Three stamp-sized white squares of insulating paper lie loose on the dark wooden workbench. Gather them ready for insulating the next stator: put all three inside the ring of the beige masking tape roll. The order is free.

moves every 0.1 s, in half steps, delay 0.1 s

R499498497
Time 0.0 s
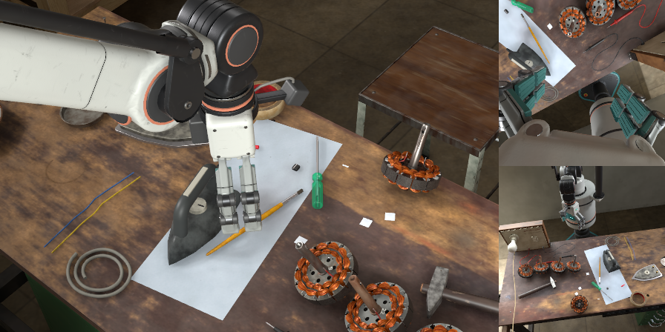C546 R479696426500600500508500400120e407572356

R499502497
R498514499e501518503
R496530498e500536500
R497542497e502546501
R499550497e507546505
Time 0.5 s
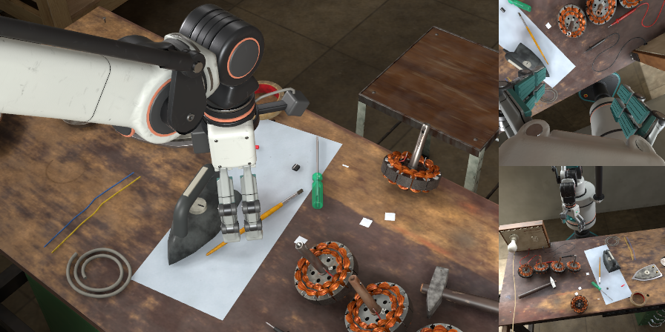C546 R479701426500600500508500400120e408575356

R499548497e506544507
R498540499e503542503
R496536498e502540501
R497534497e502540501
R499532497e498540499
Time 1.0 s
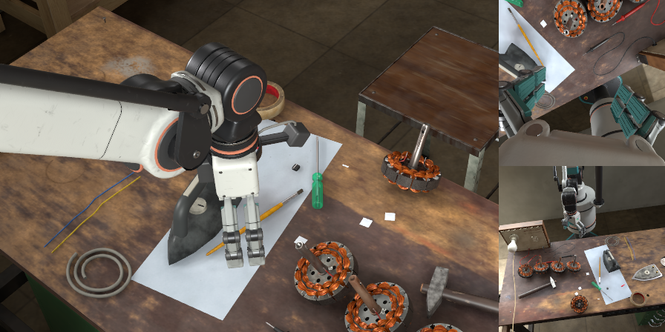C546 R479714426500600500508500400120e408587357

R499522497e495538496
R498508499
hold
hold
hold
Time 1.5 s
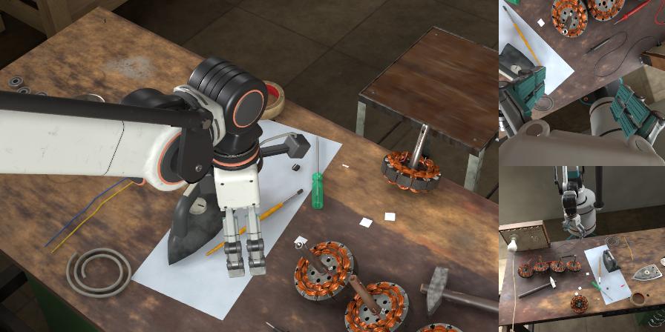C546 R479718426500600500508500400120e407594356

hold
R516506509500492500460
R536516522501484498460
R555522544500478500460
R563524560500472500460
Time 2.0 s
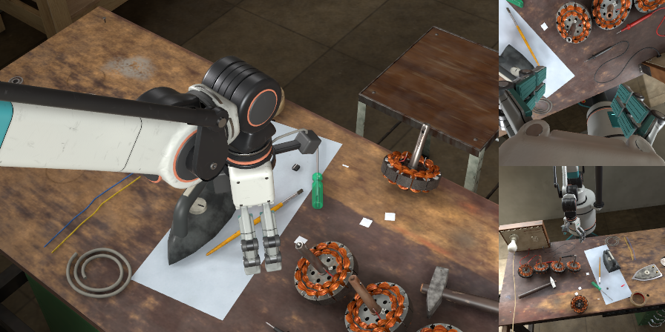C546 R484721430500600500516500401113e411595359

R561520575500468500460
R550512585501466498460
R538504593503466499460
R527502597503468499462
R520518594501468498500
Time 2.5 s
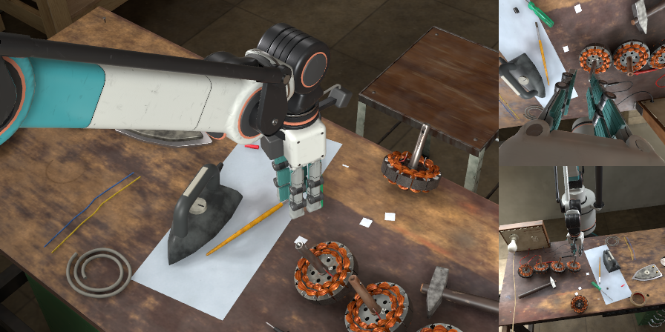C546 R499726453499600500546500411022e427604377

R515542585501466498500
R509568565503466499500
R505586544503468499500
R501588522502468501500
R500584511500468500500
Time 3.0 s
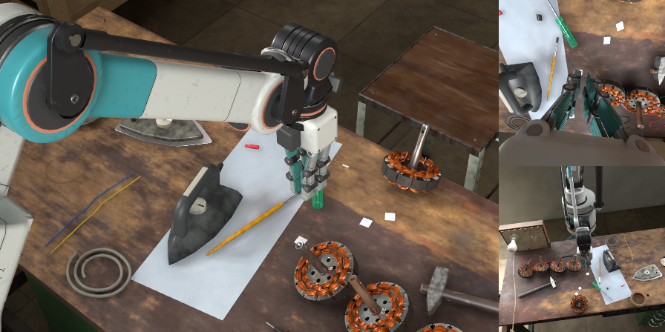C546 R502743472500600500571500430012e436617393

R499566502501474498500
R498544499501482498500
R499520497500492500500
hold
hold
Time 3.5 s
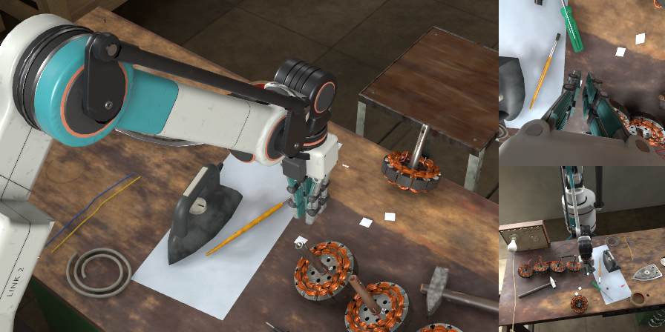C546 R502757473500600500582500443012e441626400

hold
hold
hold
R497494497
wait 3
R492518494
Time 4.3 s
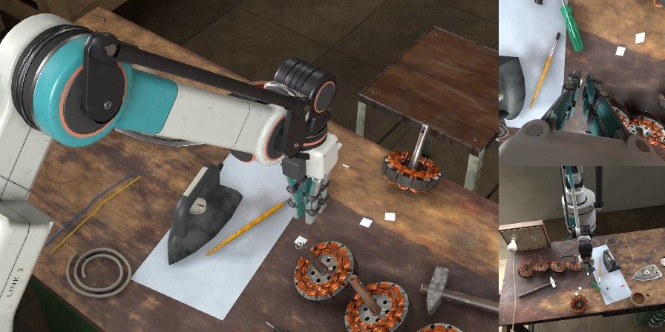C546 R502757473500600500582500443012e441625400

R487542490
R489552491
R492548492
R495538496
R497524497
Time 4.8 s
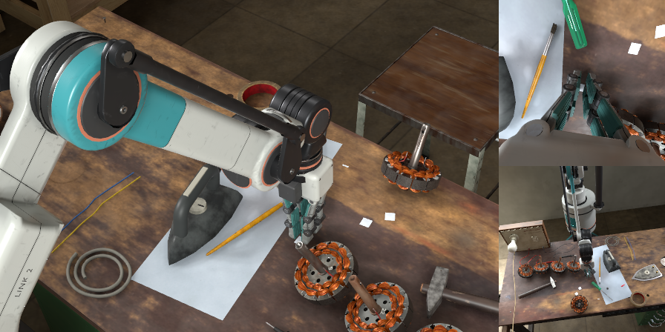C546 R500769471500600500582500443012e444630403

R499510497
hold
hold
R498508499502498501494
R498508499503498499494
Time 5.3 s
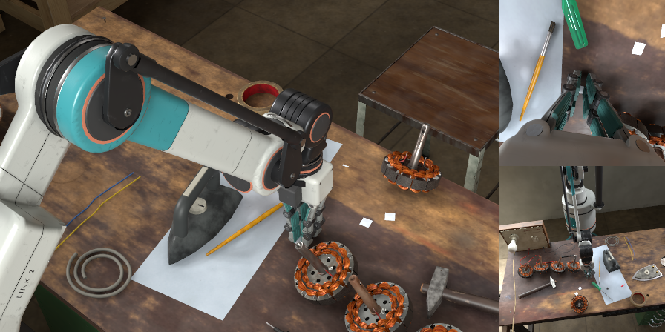C546 R500770471500600499582500443012e445632404

R499508497501500498494
hold
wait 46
R498500499
R498478499
R499448502
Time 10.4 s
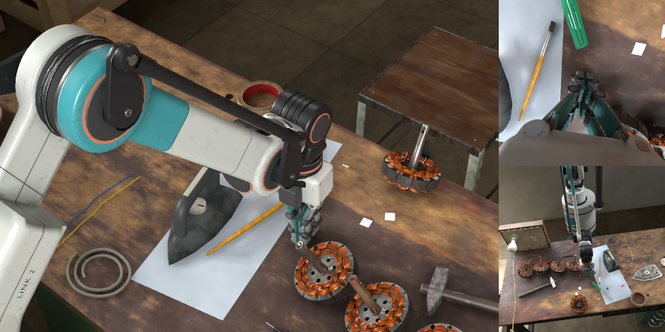C546 R500770471500600499582500443002e445632404

R494420513
R490414533
R483438563
R479466587
R478486600
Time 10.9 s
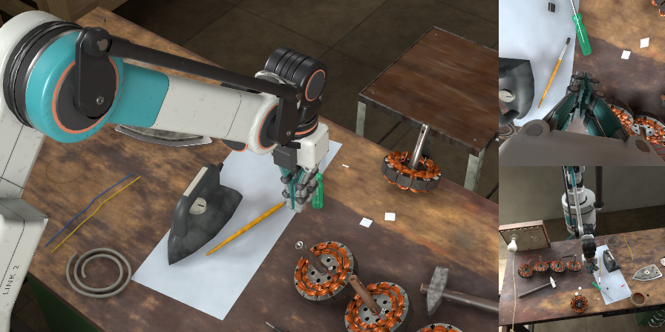C546 R498753479500600500582500443002e439625402

R478494600
R478496600
R478498600
R475500601
R475502601
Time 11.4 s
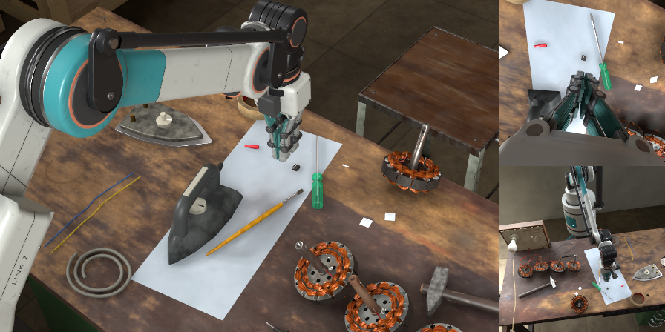C546 R492752509500600499582499443002e436640417

R478502600
R478504600
R479510598
R480514596504500500500
R477516592515500496500
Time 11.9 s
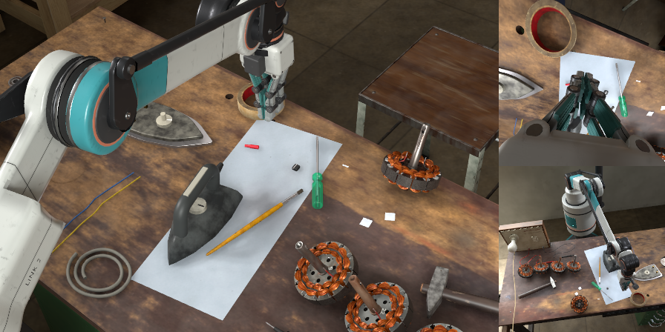C546 R486754534500600499582499443002e435660429

R477516586525500489500
R480512570527500488500
R486508551522500490500
R492504527513500495500
R496500509
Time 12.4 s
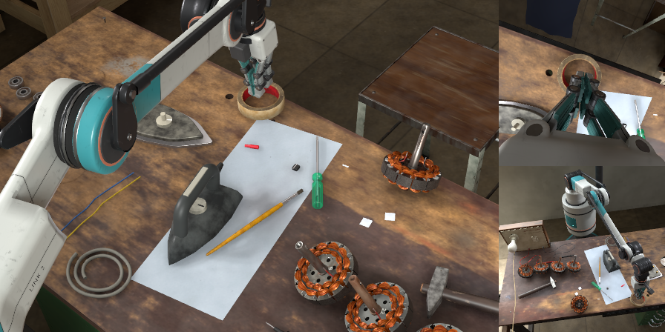C546 R481759556507598516583503444002e431673435

hold
hold
R500510496
R501528494
R500534496
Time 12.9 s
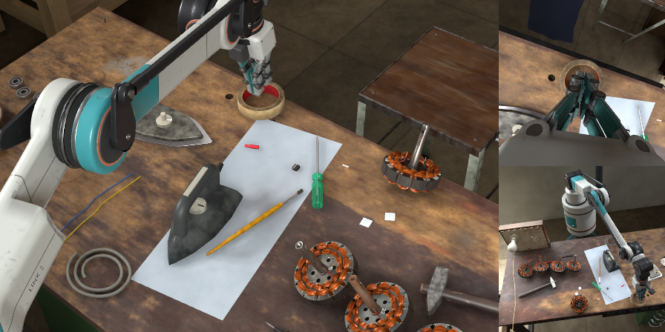C546 R481760556507598517583504444002e431673435

R497532497
R497526497
R499520497
R499508497
hold
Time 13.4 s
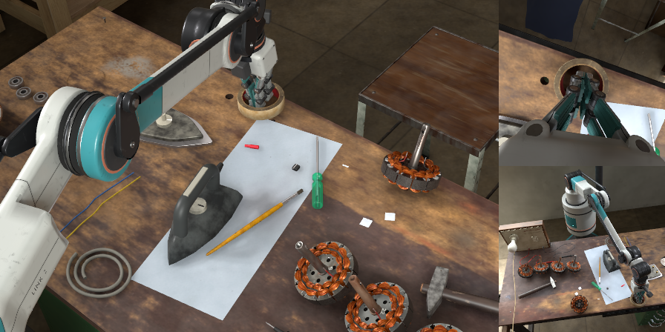C546 R481769556507598517583504444002e432678436

hold
hold
R498498499500500500510
hold
hold
R499498497500500500500
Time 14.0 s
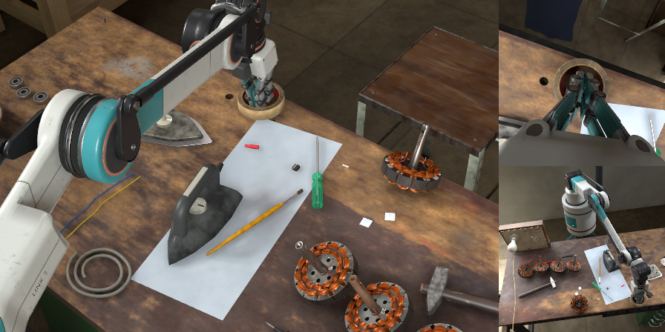C546 R481769556507598517583504444011e432678436

R499484497
R499458497
R502434490498498499500
R510418476495498502500
R526428457489496504500
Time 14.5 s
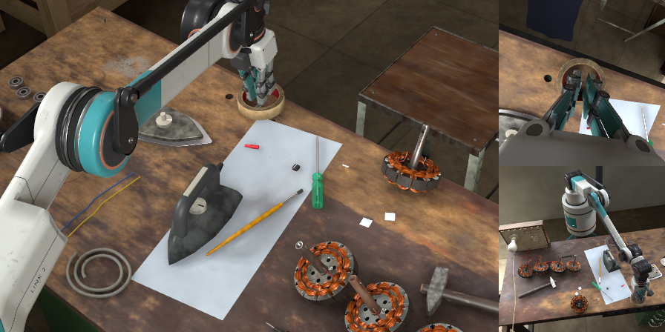C546 R481761555507598516583503444012e431673435

R540458434482492505500
R548484421480490506500
R550494417483490508500
R549498414489490506500
R548498412495490502500
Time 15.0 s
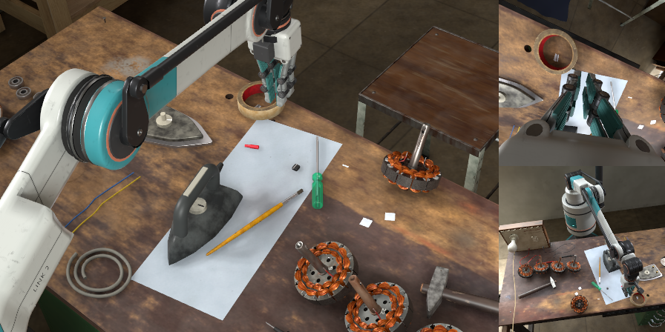C546 R492752538501600503586500450012e438665430

R549498412498492499500
R550498411498492499500
R549500412498490499500
R549502412498490499500
R549504414500490500500
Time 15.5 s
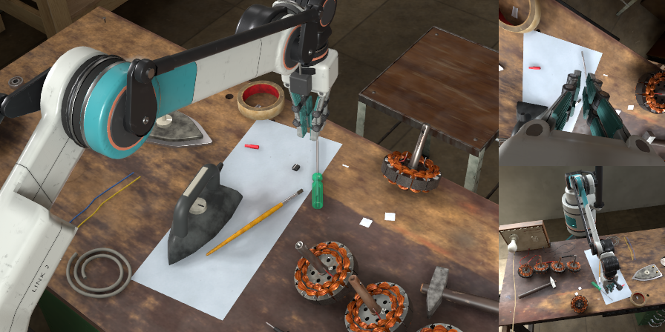C546 R506752515500600500591500458012e444649419

R549506414500490500500
R548508416498492499500
R547512418497492501500
R540512428497492501500
R531508444500494500500
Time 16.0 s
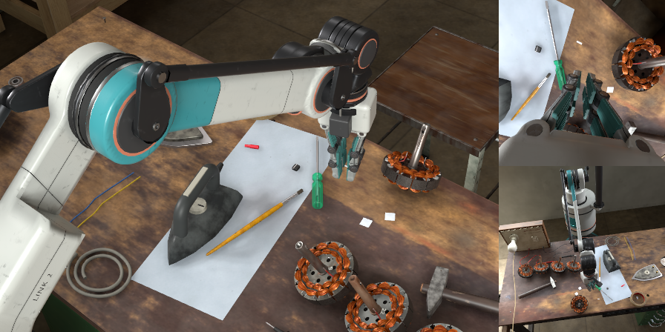C546 R520755492500600500594500466012e450642409

R517504466500496500500
R505500485
hold
hold
R515498485
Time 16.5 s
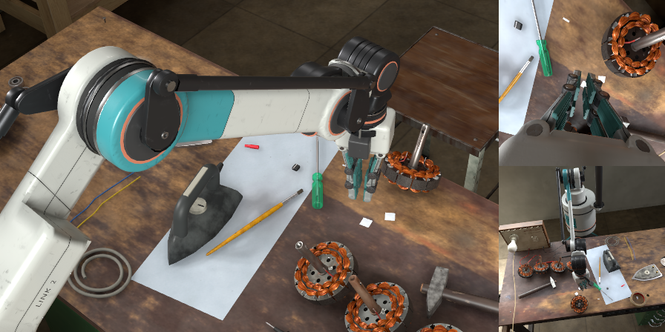C546 R525757484500600500595501469012e453641406

R534506473
R544520465
R543532467
R528540475
R512540488
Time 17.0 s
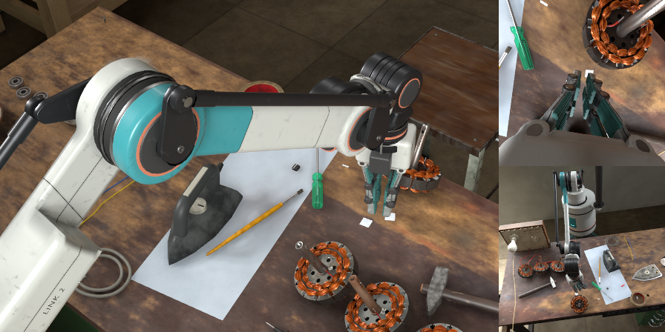C546 R534762477499600500595501469012e458644404

R502532496
R499522497
hold
R499502497
hold
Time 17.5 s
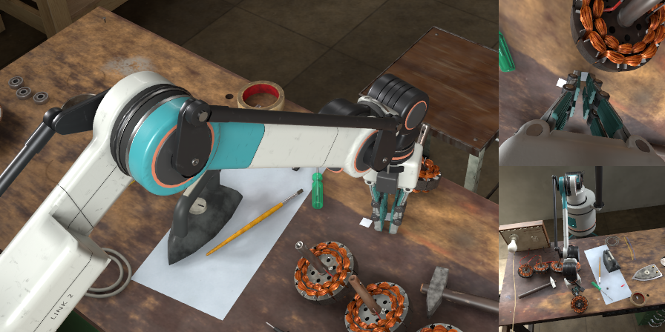C546 R535770476500600500595500469012e460649405

hold
R499502497498500499494
R499502497498500499494
R499502497500500500494
hold
R498500499
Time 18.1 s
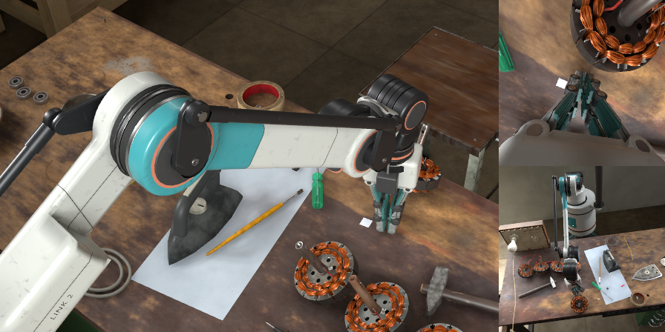C546 R535770476500600500595500469003e460649405

R498500499500500500495
hold
hold
hold
hold
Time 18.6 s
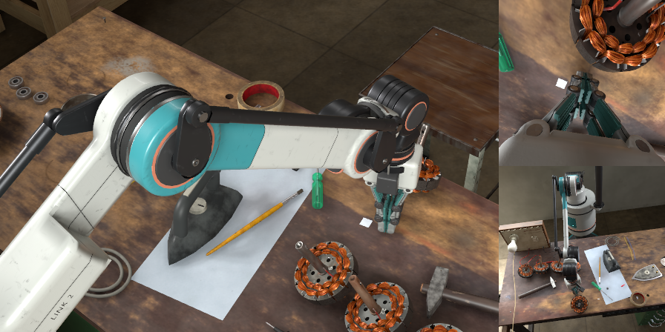C546 R535770476500600500595500469001e460649405

R498486499
R498462499
R489436504
R474416515
R454424530
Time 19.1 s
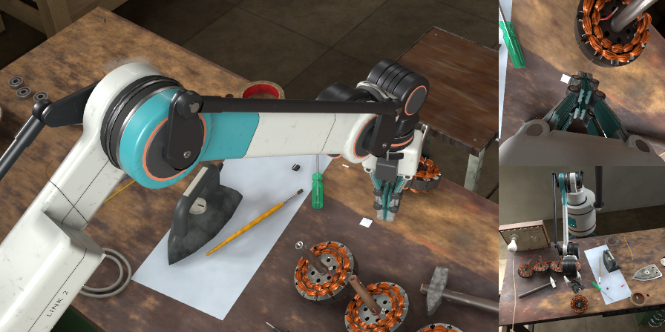C546 R534761477500600500595500469001e458645404

R433450547
R420476557
R414490561
R416496561
R417498564
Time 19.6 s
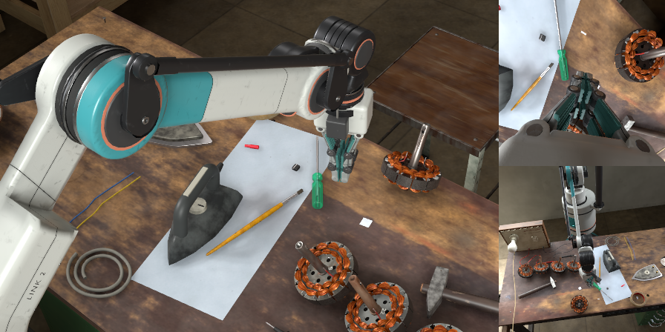C546 R515752491500600500595500469001e448637407

R422498568
R427498573
R432500579
R441502585
R453502591
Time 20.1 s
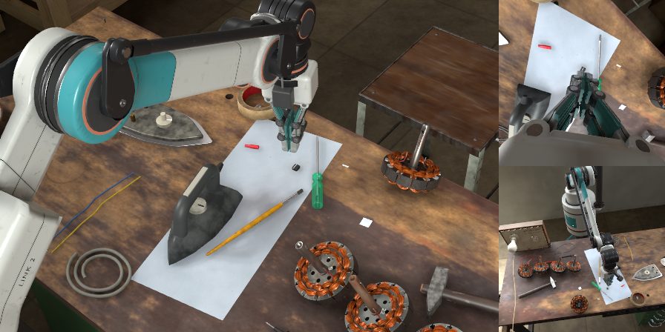C546 R495752512500600500595500469001e439641416

R464504596
R472508599
R474512598
R475514596508500497500
R475514592519500491500
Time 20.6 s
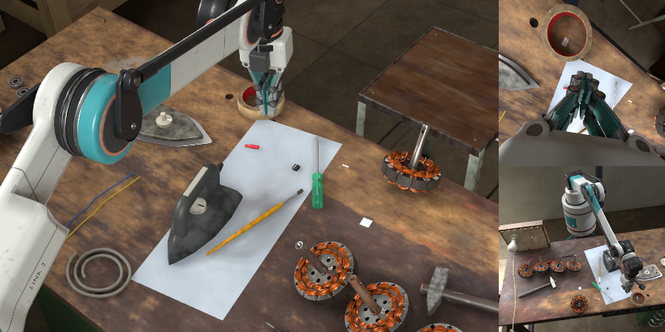C546 R486755539500600500595500469001e435663430

R479512578526500490500
R482508560524500491500
R490504537517500492500
hold
R500496500504500500500
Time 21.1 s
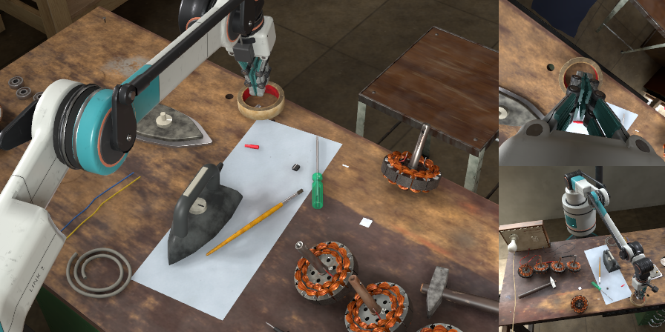C546 R481759556507598516595498469001e431673435

hold
hold
R498512499
R499526497
R499534497
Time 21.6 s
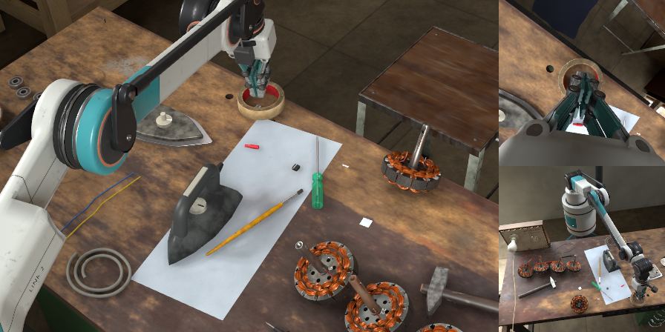C546 R481761556507598517595499469001e431673435

R499532497
R498526499
R499516497
R499506497
R499500497
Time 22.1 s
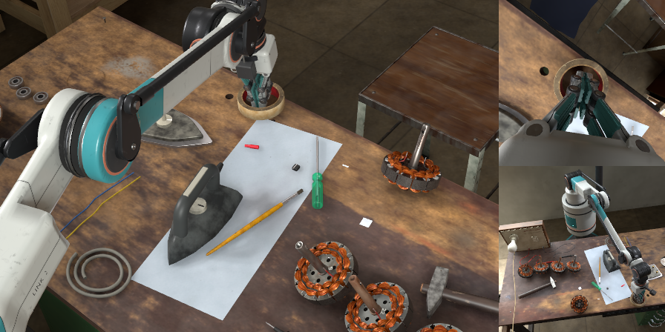C546 R481769556507598517595499469001e432678436

hold
hold
R499496497500500500511
hold
hold
hold
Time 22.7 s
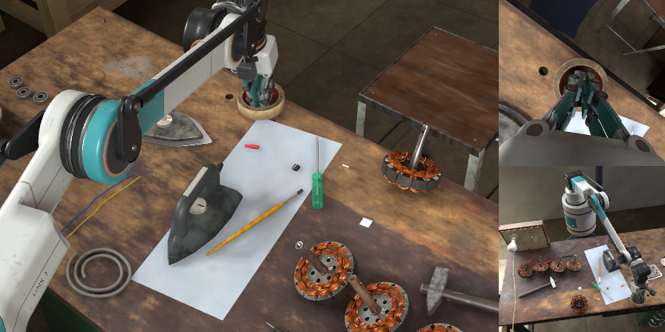C546 R481769556507598517595499469012e432678436

R496494498
R496470498
R499444497
R505424483496500500500
R515420465490502502500
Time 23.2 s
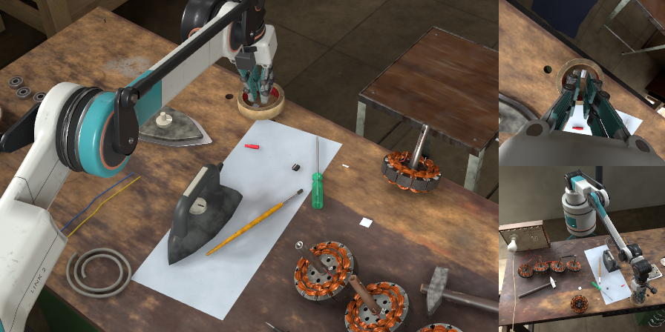C546 R481761556507598516595499469012e432675435

R528444442483506508500
R536474422480508511500
R541492411483508508500
R540498408489508506500
R542498409494506504500
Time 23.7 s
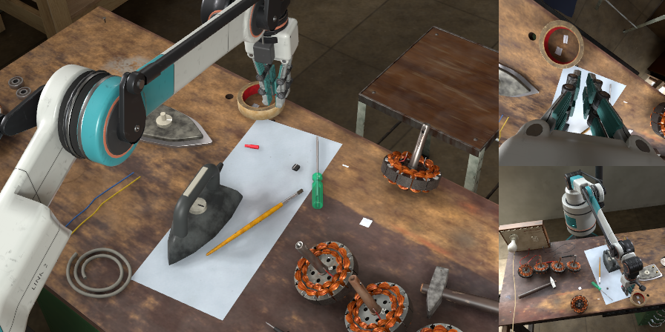C546 R491752537501600502593500463012e436664430

R544498410497506501500
R547498409498508499500
R550500411498508499500
R552502416498508499500
R555502419498508499500
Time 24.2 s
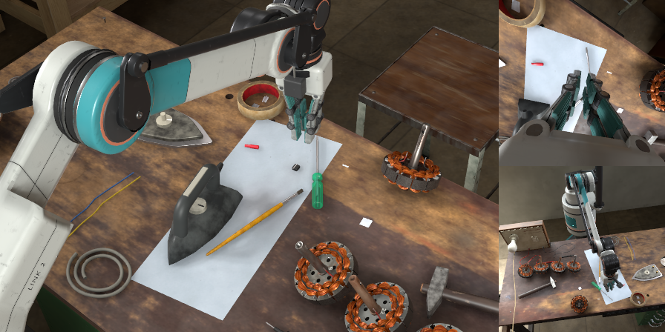C546 R504752513500600501590500457012e442648419

R557504420500508500500
R559508421500508500500
R558510423498506499500
R554512427498506499500
R543510442500506500500
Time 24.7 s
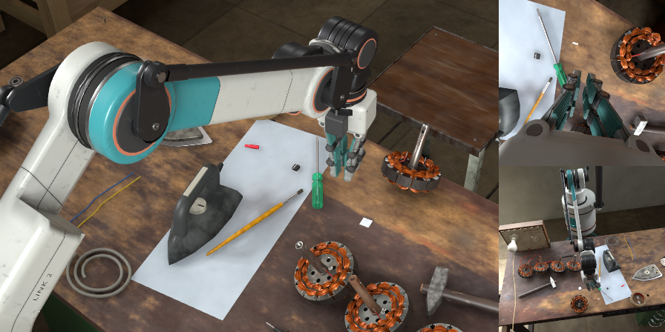C546 R520755492500600500587500451012e449642410

R532506457500504500500
R517502477498502499500
hold
hold
hold
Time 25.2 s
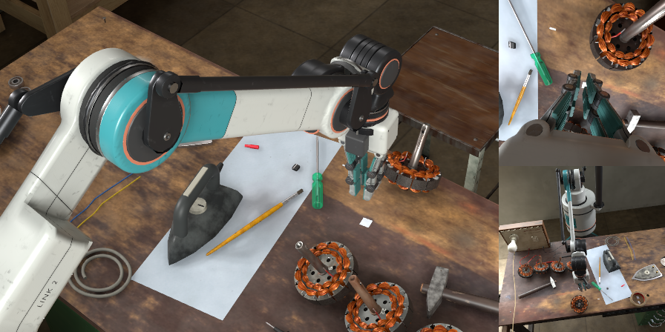C546 R526757485500600500586500449012e453642406

R504514482
R507532468
R508544471
R504546482
R499536493
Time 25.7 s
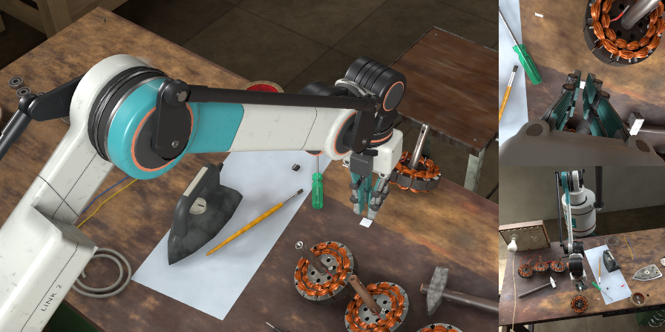C546 R528765480500600500586500449012e455643406

R499524497
R498510499
hold
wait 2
R499502497500500500494
R499502497500500500494
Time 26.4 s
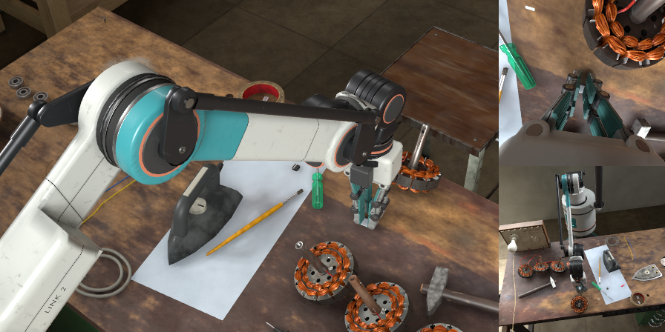C546 R528770479500600500586500449012e457647407

R499502497502500501494
hold
R498500499501500498495
hold
hold
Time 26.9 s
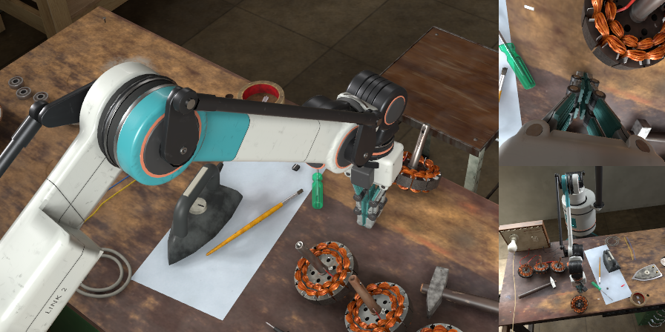C546 R528770479500600500586500449001e457647407

hold
R498486499
R498464499
R492436508
R483414523
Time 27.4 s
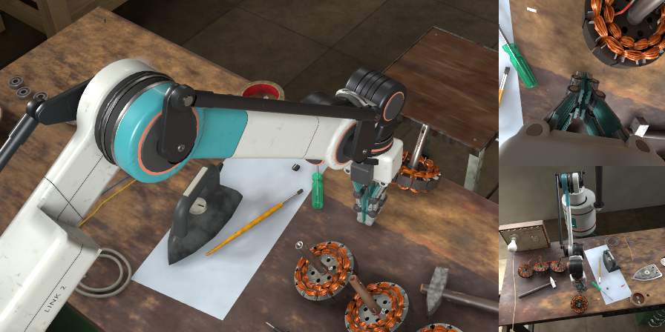C546 R528767480500600500586500449001e456645406

R469424545
R457452568
R450476583
R446490588
R444496587
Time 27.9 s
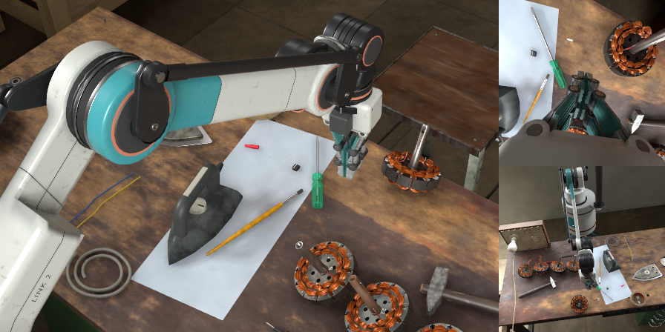C546 R519752494500600500586499449001e449641409

R444498589
R445500590
R445500590
R444502587
R444504587502500501500
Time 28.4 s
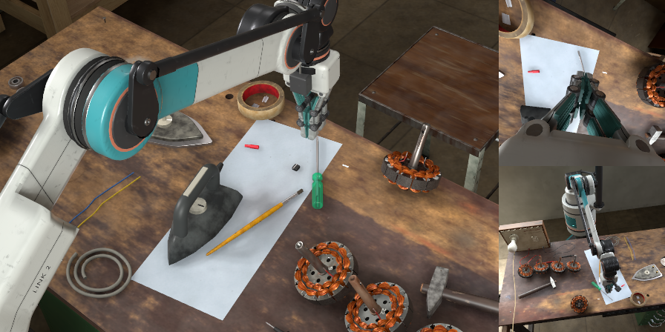C546 R503752522500600499586499449001e441656424

R446506588504500500500
R447510586508500497500
R446512583514500493500
R448514580521500492500
R454514569521500492500
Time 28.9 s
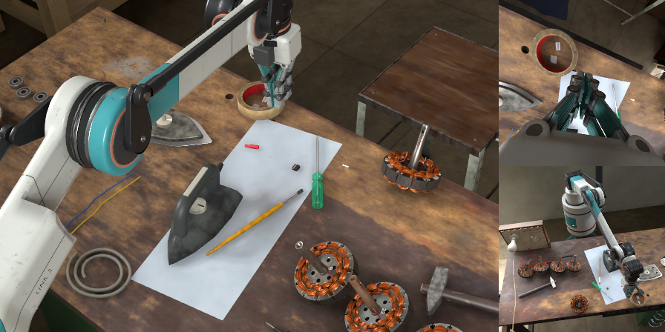C546 R488756546503600506586500449001e434671433

R466512553518500493500
R479508532512500497500
R491500511507500499500
R497496501
hold
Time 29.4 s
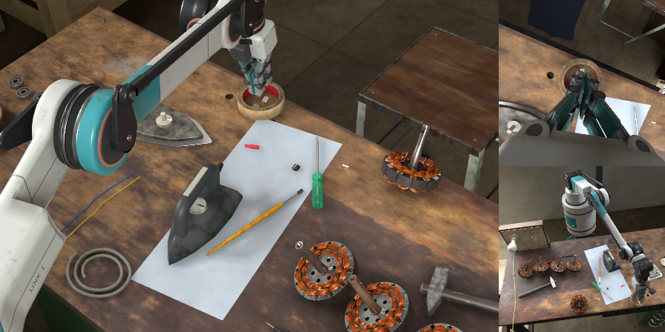C546 R481759556507598517586502449001e431673435

hold
R499512497
R497526497
R497534497
R497532497
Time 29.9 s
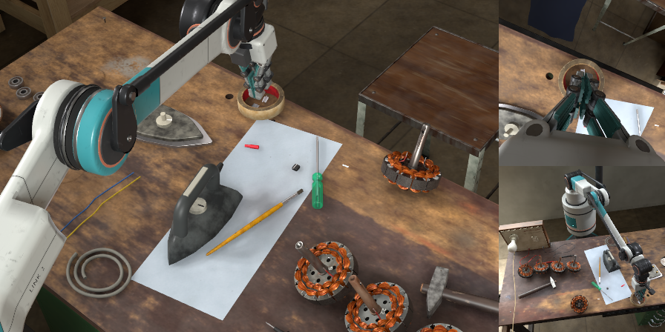C546 R481762556507598517586503449001e431674435

R499524497
R499516497
R499508497
hold
hold
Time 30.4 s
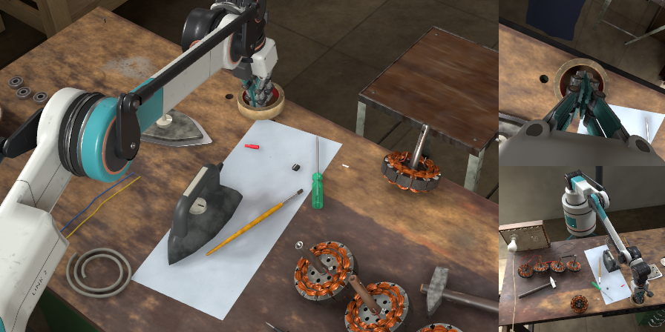C546 R481769556507598517586503449001e432678436

hold
R498496499500500500511
hold
hold
hold
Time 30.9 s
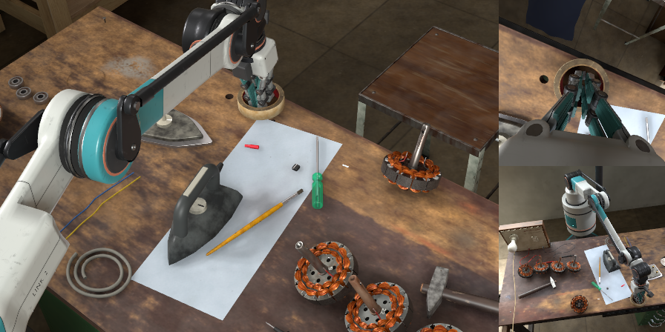C546 R481769556507598517586503449012e432678436

R499494497
R499470497
R499442497
R497430497
R497434497
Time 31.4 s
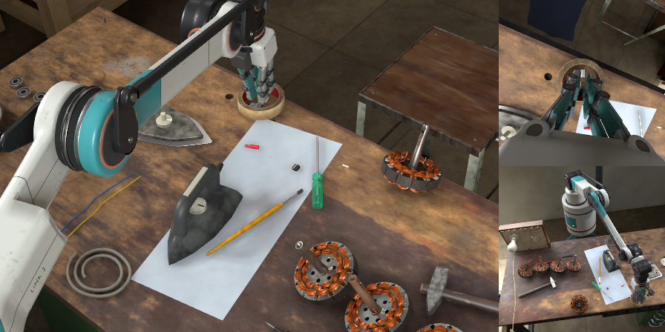C546 R481761556507598517586503449012e431674435

R498460499
R498484499
hold
hold
R496476494497500501540
